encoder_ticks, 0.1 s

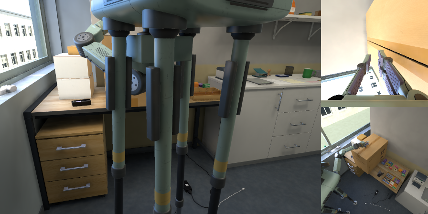R joints -25 108 59 89 -58 -70 -136, 872 -256 1257, 87 -36 -34, -31 13 -94, 20. Torso joints 606. Base. Camera -499 393 1194, 78 -54 -33, -56 -83 2
1758,3272,2715,3065,1383,1246,499,20,606,0,0,2048

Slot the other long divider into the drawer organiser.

1759,3273,2716,3065,1384,1246,499,20,606,8,24,2050
